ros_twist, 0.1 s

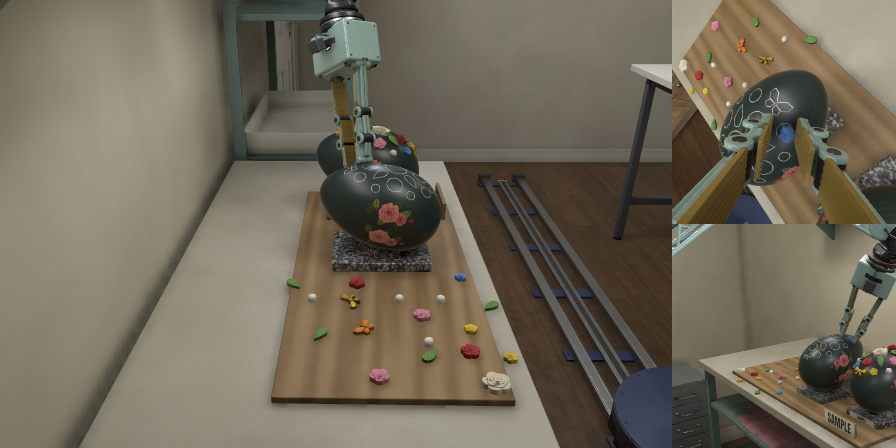R 968 152 1075, -12 44 -89, 58 -70 -42, 30. Base. Camera 965 1257 1446, 4 -90 -43, -100 -4 -1

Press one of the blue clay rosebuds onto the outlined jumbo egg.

twist: {linear: {x: -0.001, y: 0.000, z: 0.006}, angular: {x: 0.00, y: 0.00, z: 0.00}}
gripper: {position: 0.030}
cmd_vel: {linear: {x: 0.000, y: 0.000}, angular: {z: 0.00}}
